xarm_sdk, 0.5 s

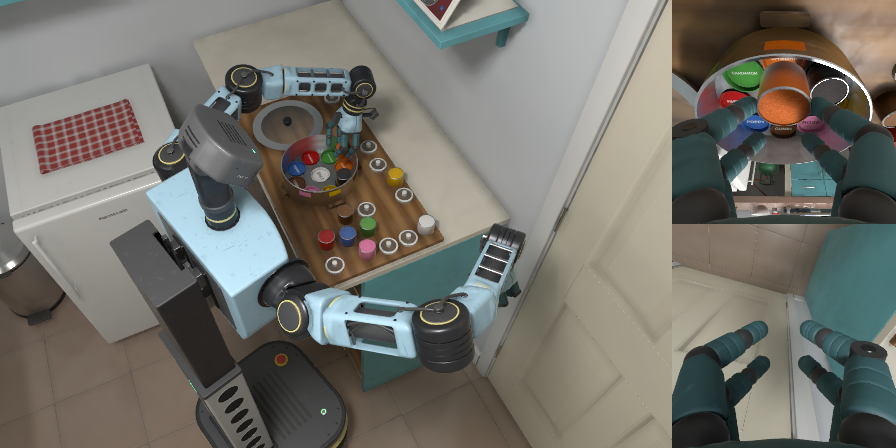R 482 -379 149, 10 0 -99, 0 100 0, 26, tips 19 -21 131, 19 21 131, -19 21 131, -19 -21 131. L 523 225 118, -33 9 -94, -26 -96 0, 42, tips 19 28 131, 19 -30 131, -19 -25 130, -19 25 130. Base. Camera -180 -681 1337, 35 47 -81, 77 -64 -4
right.set_servo_cartesian([481.8, -379.1, 149.2, 180.0, 6.0, -179.8])
right.set_gripper_position(201)
right.move_thumb(18.6, -21.1, 130.9)
right.move_index(18.6, 21.4, 131.0)
right.move_middle(-18.6, 21.4, 131.0)
right.move_ring(-18.6, -21.5, 131.0)
left.set_servo_cartesian([522.8, 225.5, 117.6, -179.8, 19.8, -15.2])
left.set_gripper_position(316)
left.move_thumb(18.6, 28.2, 130.9)
left.move_index(18.6, -29.5, 130.8)
left.move_middle(-18.6, -24.8, 130.3)
left.move_ring(-18.6, 24.8, 130.3)
base.move(0.0, 0.0, 0.0)

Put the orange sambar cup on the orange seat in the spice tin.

right.set_servo_cartesian([481.9, -379.1, 149.2, 179.9, 6.0, -179.8])
right.set_gripper_position(200)
right.move_thumb(18.6, -21.2, 130.3)
right.move_index(18.6, 21.4, 130.5)
right.move_middle(-18.6, 21.4, 130.5)
right.move_ring(-18.6, -21.4, 130.5)
left.set_servo_cartesian([524.1, 225.2, 75.5, -179.9, 19.7, -15.2])
left.set_gripper_position(201)
left.move_thumb(18.6, 25.8, 131.1)
left.move_index(18.6, -24.9, 129.9)
left.move_middle(-18.6, -25.2, 131.1)
left.move_ring(-18.6, 25.2, 131.1)
base.move(0.0, -0.2, 0.0)
